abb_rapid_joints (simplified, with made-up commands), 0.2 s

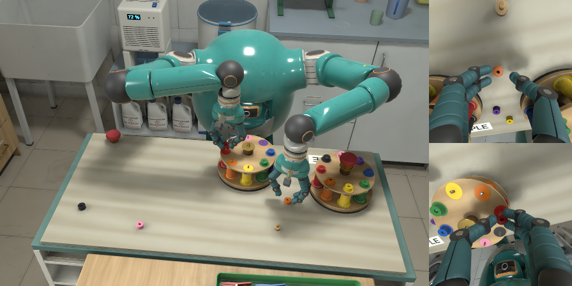R joints 131 61 -66 117 -65 99 19, 397 -87 114, 0 0 -100, -36 -93 0, 9, tips 0 -14 144, 12 12 146, -12 13 146. L joints 136 53 -93 90 -68 84 -51, 536 76 44, 0 0 -100, -41 -91 0, 30, tips 0 24 145, 12 -23 146, -12 -23 146. Torso joints 357. Base. Camera 1326 -158 920, -76 3 -65, 3 100 1
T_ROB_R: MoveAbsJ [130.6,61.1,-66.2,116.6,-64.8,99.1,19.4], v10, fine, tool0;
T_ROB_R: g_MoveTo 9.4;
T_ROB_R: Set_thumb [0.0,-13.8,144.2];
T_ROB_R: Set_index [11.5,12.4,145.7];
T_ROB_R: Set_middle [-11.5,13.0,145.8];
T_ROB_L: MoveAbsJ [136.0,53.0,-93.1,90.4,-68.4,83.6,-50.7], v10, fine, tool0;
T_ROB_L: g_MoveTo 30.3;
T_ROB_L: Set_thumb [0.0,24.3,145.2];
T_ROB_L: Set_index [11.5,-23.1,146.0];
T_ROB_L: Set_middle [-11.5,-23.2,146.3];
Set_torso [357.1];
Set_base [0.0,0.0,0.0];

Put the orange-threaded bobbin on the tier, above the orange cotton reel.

T_ROB_R: MoveAbsJ [130.5,61.1,-66.3,116.5,-65.0,99.0,19.2], v10, fine, tool0;
T_ROB_R: g_MoveTo 0.0;
T_ROB_R: Set_thumb [0.0,-3.7,140.1];
T_ROB_R: Set_index [11.5,5.3,142.7];
T_ROB_R: Set_middle [-11.5,3.8,142.5];
T_ROB_L: MoveAbsJ [135.8,53.0,-93.1,90.6,-68.6,83.3,-50.6], v10, fine, tool0;
T_ROB_L: g_MoveTo 30.5;
T_ROB_L: Set_thumb [0.0,23.5,145.2];
T_ROB_L: Set_index [11.5,-23.2,146.0];
T_ROB_L: Set_middle [-11.5,-23.3,146.2];
Set_base [0.0,0.1,0.0];
